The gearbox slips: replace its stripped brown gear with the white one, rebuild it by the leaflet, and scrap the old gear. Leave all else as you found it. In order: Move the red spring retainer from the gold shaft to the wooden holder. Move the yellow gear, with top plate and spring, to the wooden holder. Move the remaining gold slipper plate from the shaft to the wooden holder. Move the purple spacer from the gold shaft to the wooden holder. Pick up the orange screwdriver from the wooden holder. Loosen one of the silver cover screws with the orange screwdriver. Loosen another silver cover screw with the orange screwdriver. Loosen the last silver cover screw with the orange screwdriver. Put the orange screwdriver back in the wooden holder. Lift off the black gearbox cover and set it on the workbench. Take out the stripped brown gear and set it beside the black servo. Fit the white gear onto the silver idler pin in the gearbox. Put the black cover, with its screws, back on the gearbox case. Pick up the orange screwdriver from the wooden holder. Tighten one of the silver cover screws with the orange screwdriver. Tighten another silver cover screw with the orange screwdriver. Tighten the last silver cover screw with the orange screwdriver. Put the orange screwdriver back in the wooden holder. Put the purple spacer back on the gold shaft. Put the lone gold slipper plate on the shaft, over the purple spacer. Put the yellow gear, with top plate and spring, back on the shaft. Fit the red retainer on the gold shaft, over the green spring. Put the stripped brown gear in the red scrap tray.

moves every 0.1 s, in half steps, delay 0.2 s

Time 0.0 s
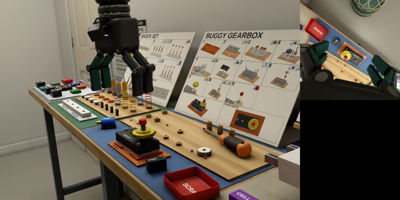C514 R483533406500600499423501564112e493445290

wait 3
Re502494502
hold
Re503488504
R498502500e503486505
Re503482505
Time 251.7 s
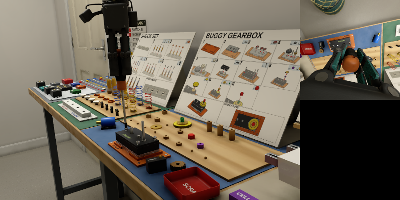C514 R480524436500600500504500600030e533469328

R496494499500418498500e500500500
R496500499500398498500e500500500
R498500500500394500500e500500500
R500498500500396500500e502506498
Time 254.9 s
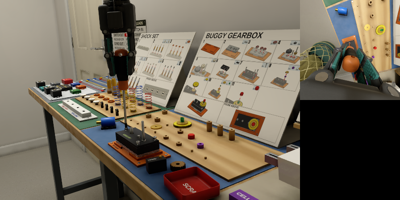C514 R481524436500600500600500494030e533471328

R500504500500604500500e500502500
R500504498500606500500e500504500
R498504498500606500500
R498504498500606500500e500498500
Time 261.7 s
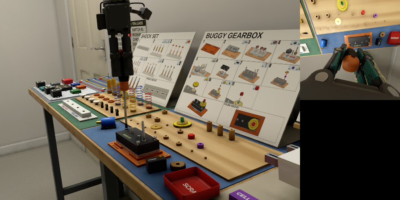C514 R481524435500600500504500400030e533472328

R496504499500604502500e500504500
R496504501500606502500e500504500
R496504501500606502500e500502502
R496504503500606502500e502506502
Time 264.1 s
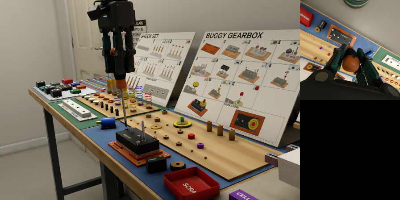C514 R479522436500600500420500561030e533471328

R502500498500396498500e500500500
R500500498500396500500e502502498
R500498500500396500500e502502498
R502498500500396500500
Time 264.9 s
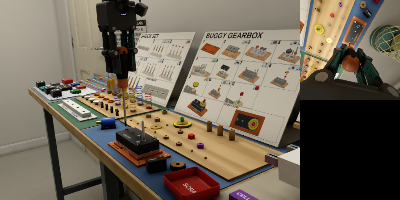C514 R480522435500600500437500422030e534472327

R500500502500400498500e500500502
R500498502500398500500e500500500
R500498502500396500500e500500500
R500500502502396500500e500500500
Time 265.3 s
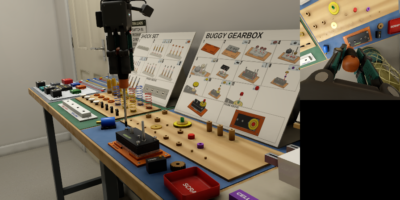C514 R481522435500600500508500400030e533472328

R499500504502396500500e500500502
R498498502500396500500e500500502
R498498502500396498500e499500504
R498500502500408498500
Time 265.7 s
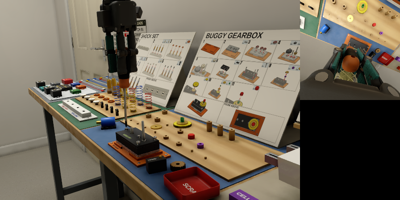C514 R481522436500600501569500427030e533472328

R498500502500426500500e500500502
R498504500500456500500
R498514500500482500500
R498512500
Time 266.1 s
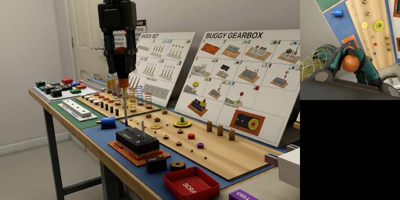C514 R481522436500600500599500486030e533472328

hold
hold
R500504500500544500500e500504500
R502504500500588500500e502506498
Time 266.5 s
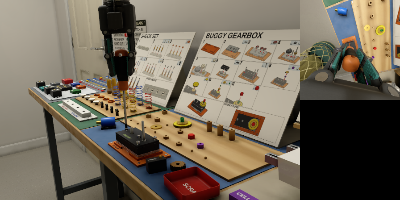C514 R480524436500600500600500495030e533473328

R502504498500604502500e502504498
R500504498500606502500
R497504496500606500500
R497504496500604500500
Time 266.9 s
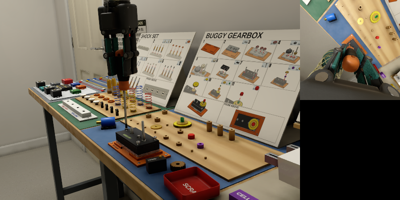C514 R481524436500600500585500447030e533473328

R498504498500604502500
R498504498500604502500e502534502
R498504498500602502500e500544502
R498504498500602502500e500522498
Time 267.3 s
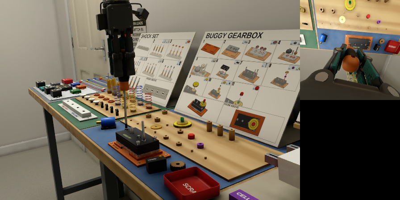C514 R481524435501600500523500403030e533468327

R498504498500600502500e498506502
R496504499500600500500e500506500
R496504501500600502500
R496504501500602502500e500502500
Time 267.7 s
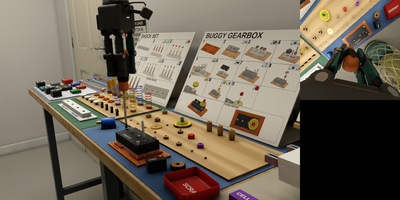C514 R480524435501600500450501413030e533474328

R496504503500604502500e500506500
R496504503500604502500e500508500
R496504503500604502500e500506500
R498504502500604502500e500506500
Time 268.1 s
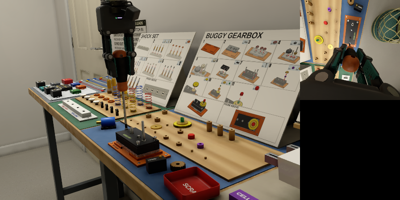C514 R480524435501600500404501471030e533474328

R499504504501606504500e500502500
R499504504500604502500e500504500
R497504505500604502500e500506500
R499504504500604502500e500504500
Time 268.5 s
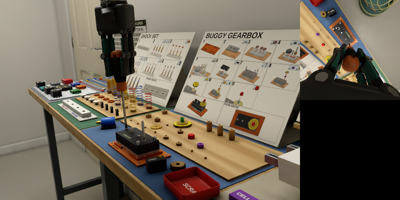C514 R479524436500600500417500555030e533474329

R499504504502604502500e500504500
R500504502502592502500e500506500
R500504502502574502500
R500498502502546502500
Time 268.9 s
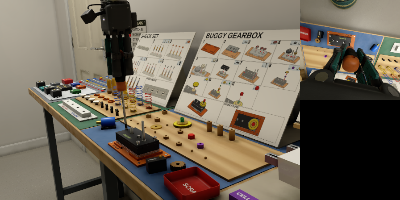C514 R479524436501600499478501598030e533474329

R500488502e502498500
R498484500502472500500e502500498
R498490498502426500500e501500496
R497498496500402500500e500498500
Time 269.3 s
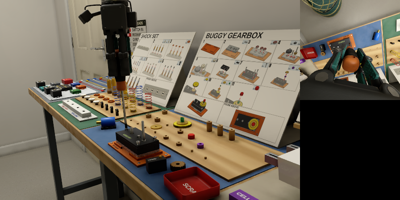C514 R479523437500600500506500600030e533473329

R500500498500396500500e498500502
R500500498500396498500e500500500
R499500496500396498500e500498500
R499500496500398500500e500500500
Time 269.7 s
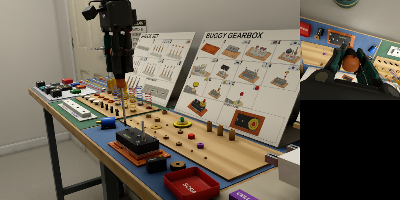C514 R479522436500600500436500577030e533473329

R502498498500398500500e502498498
R502498498500396500500
R500498498500396498500
R500498500500396498500
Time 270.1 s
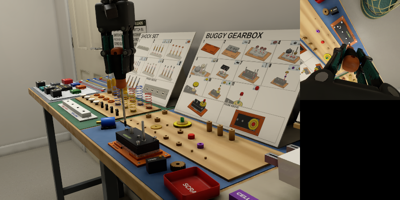C514 R479522435500600500401500511030e533473328

R502500500500396500500e502516500
R504498499500398500500
R504502499500400500500
R502498502502400500500
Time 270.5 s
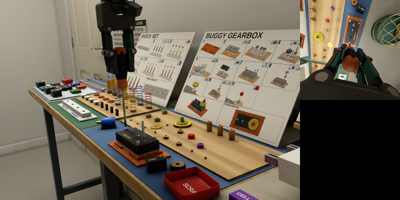C514 R480522435500600500421500438030e533472328

R500500502502400500500
R500498502500400500500
R502500502500398498500
R500500502500396498500e501540504
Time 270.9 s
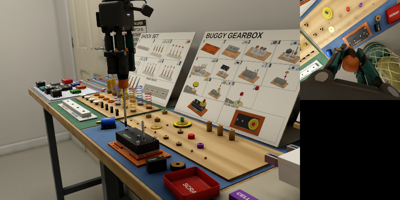C514 R480522435500600500476500403030e534469327

R498498502500396500500e500550502
R500502502500398500500e500522500
R501498504502396500500e500500500
R496500503500394500500e500500500
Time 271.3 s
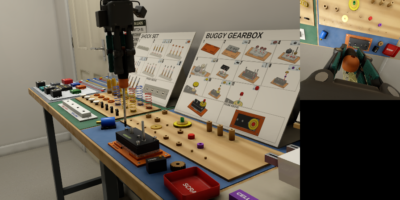C514 R481523436500600500550500413030e533473328

R496500503500404498500e499498504
R498500502500424498500
R498504500500450500500
R498508500500476502500
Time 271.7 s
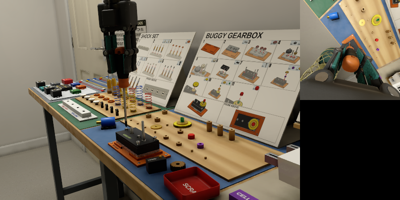C514 R481523437500600500598500478030e533473329

R498514500
hold
hold
hold
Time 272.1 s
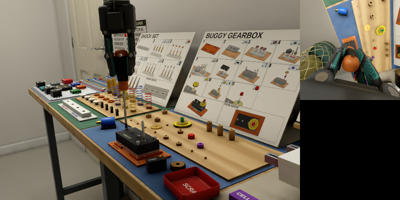C514 R480524437500600500600500495030e533473329

R500504498500544500500
R502504498500588500500
R502504498500604500500
R500504498500606500500
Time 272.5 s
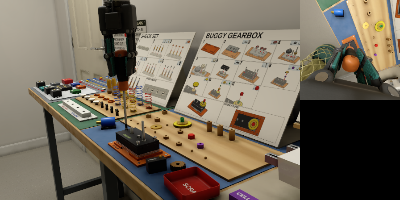C514 R481524436500600500593500464030e533471328

R498504498500606500500
R498504498500606500500
R498504498500604502500
R498504498500604502500
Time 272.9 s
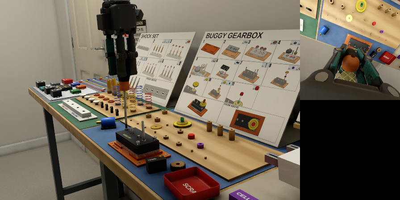C514 R481524436500600500550500413030e533466328

R498504498500602502500
R498504498500602502500
R496504499500602502500
R496504499500602500500
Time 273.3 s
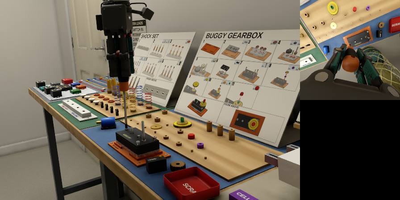C514 R481524435500600500477500403030e533461327

R496504501500604500500e507622505
R496504501498604502500
R502508500499620504500
R502506500499620504500
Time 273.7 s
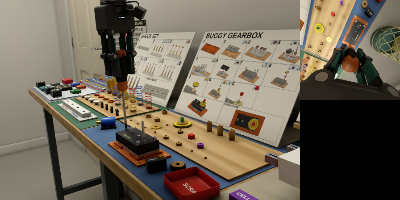C514 R479524435502600501414502448030e533468328

R496506501498610500500
R495506503498606500500
R496506503498606502500
R498506502501606504500
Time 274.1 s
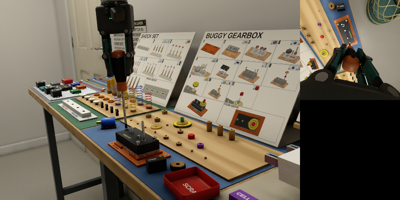C514 R479524436501600500405501530030e533466328

R498506502500606502500
R499506504500604502500
R499506504500604502500
R499504504502592502500
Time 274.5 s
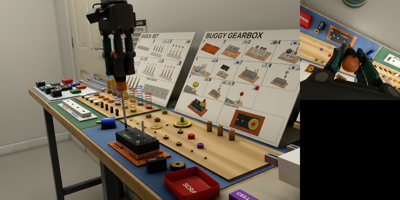C514 R479524436501600500445500583030e533462328

R500504502502572502500e506600501
R500498502502544502500
R504490501502520502500
R502486500502472500500
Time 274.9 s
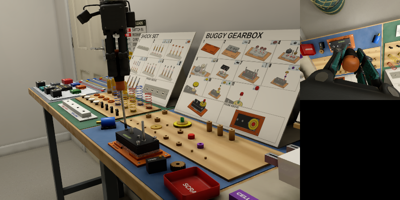C514 R479524437500600499502501600030e533469329

R496490499502424498500
R495496497500402500500
R500500498500398500500
R502500498500396500500
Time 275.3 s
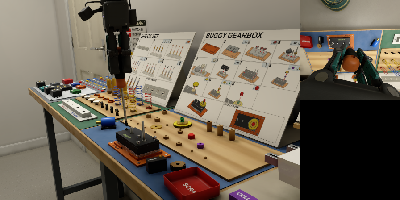C514 R479522436500600500469500595030e533468329

R499498496500396500500
R497498496500396500500
R500498498500396500500
R504500499502396498500
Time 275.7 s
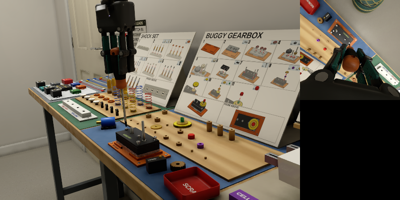C514 R479522436500600500407500537030e533463328

R504500499502396500500
R502500498500396500500
R502498500500396498500
R502498500500398498500
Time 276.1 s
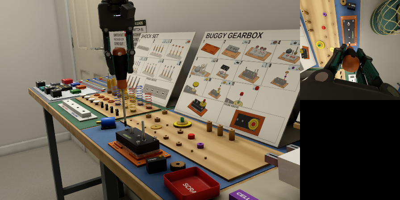C514 R480523435500600500408500461030e533460327

R500498500500402500500
R500500500500400500500
R502500502502400500500e507610503
R503500504502398500500
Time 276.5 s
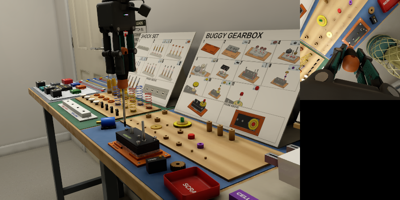C514 R480522435500600500451500413030e533458327

R506506501500388500500
R504502501500386498500
R496496503502394498500
R496498503500396498500
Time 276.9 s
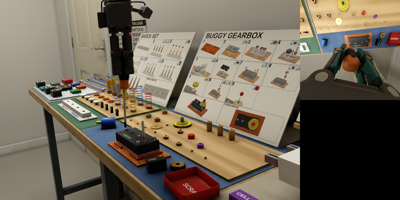C514 R481523436499600500525500403030e534470327

R498500502500398500500
R501500504500396500500
R498498502500408500500
R496498501500424500500
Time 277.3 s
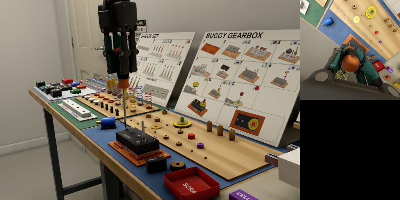C514 R481523436500600500590500457030e533465328

R498504500500452500500
R500514500500480500500
R500514500
hold
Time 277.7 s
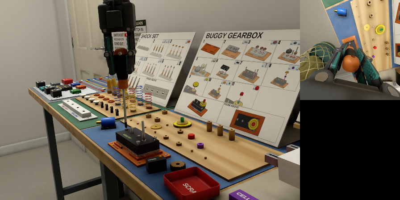C514 R481524437500600500600500494030e533464328

R498504500
R498504500500500500500
R500504500
Re499592504
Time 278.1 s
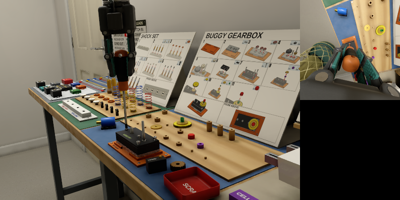C514 R480524437500600500600500494030e533464328

Re499592506
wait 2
R498504500500508500500
R500504500500544500500e500500500
R502506500500582500500e500500500
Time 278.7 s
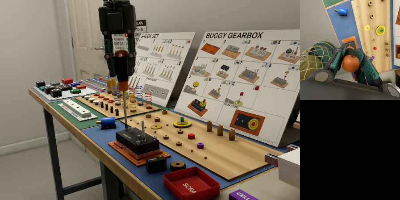C514 R481524437500600501600500494030e533463328

R502506500498602500500e500498500
R502506498500606500500e500500500
R502506498500606500500
R501506496500606502500e501496496
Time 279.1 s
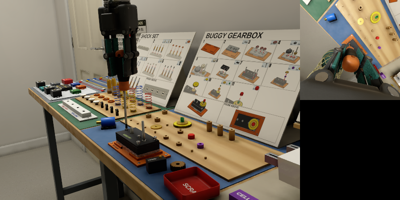C514 R481524436500600500585500447030e533463328

R499506496500606500500e501498496
R497506496500604500500e500500500
R498506498498602502500
R498506498498602502500e500498500
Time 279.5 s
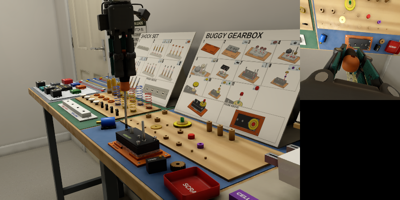C514 R481524436500600501523501403030e533462327

R496506499500602502500e500504500
R496506499500602502500
R496506499500602502500e498496502
R496506499500600502500e500500500
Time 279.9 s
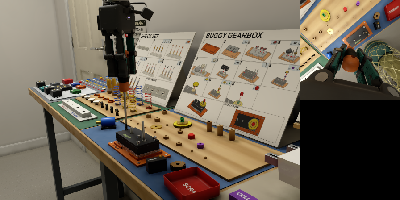C514 R481524435501600500451501413030e533460327

R496506501500604502500e500500500
R496506501498606502500e498496502
R496506503500606502500e498498502
R496506503500606502500e498496502
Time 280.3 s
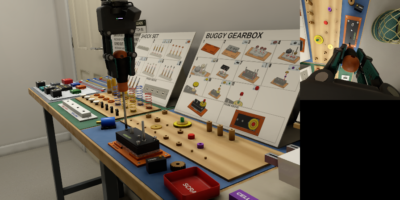C514 R480524435501600500402501480030e533458327

R496506503500606502500e498494502
R496506503500606502500e498496502
R497506505500606502500e500498500
R497506505500608502500e498496502
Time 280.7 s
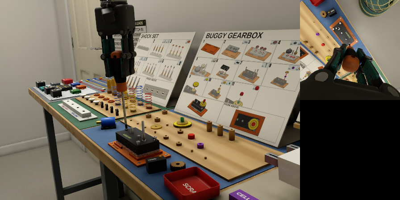C514 R479524435501600500411501546030e532457328

R499506506500606502500e498494502
R501506506500606502500e498496502
R501506504502606502500e498496502
R501506504502606502500e500494498
